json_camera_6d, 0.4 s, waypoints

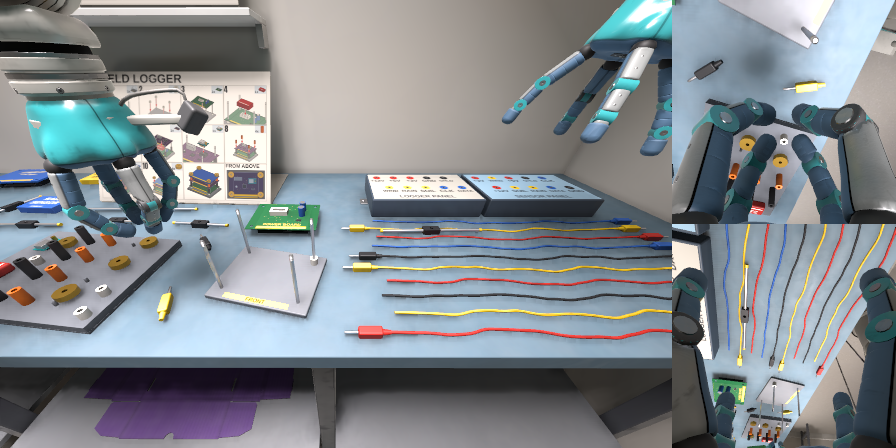R 303 -120 283, -18 83 53, -54 36 -76, 126, tips 0 -73 123, 72 0 123, 0 72 123, -72 0 123. L -226 -6 264, 0 82 57, 85 30 -43, 22, tips 0 17 123, 17 0 123, 0 -18 123, -18 0 123. Base. Head 0 34. Camera 267, 0 -82 -57
{"right": {"position": [0.303, -0.120, 0.283], "rotation": [0.819, 0.425, -0.385, -0.543, 0.360, -0.758], "gripper": 0.126, "thumb": [0.000, -0.073, 0.123], "index": [0.072, 0.000, 0.123], "middle": [0.000, 0.072, 0.123], "ring": [-0.072, 0.000, 0.123]}, "left": {"position": [-0.226, -0.006, 0.264], "rotation": [0.522, -0.483, 0.704, 0.853, 0.298, -0.428], "gripper": 0.022, "thumb": [0.000, 0.017, 0.123], "index": [0.017, 0.000, 0.123], "middle": [0.000, -0.018, 0.123], "ring": [-0.018, 0.000, 0.123]}, "base": [0.000, 0.000, 0.000], "head": [0.002, 0.600]}

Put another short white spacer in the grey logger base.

{"right": {"position": [0.303, -0.120, 0.283], "rotation": [0.819, 0.425, -0.385, -0.543, 0.360, -0.758], "gripper": 0.126, "thumb": [0.000, -0.073, 0.123], "index": [0.072, 0.000, 0.123], "middle": [0.000, 0.072, 0.123], "ring": [-0.072, 0.000, 0.123]}, "left": {"position": [-0.306, 0.021, 0.261], "rotation": [0.475, -0.498, 0.726, 0.880, 0.270, -0.391], "gripper": 0.022, "thumb": [0.000, 0.018, 0.123], "index": [0.018, 0.000, 0.123], "middle": [0.000, -0.018, 0.123], "ring": [-0.018, 0.000, 0.123]}, "base": [0.000, 0.000, 0.000], "head": [0.003, 0.600]}
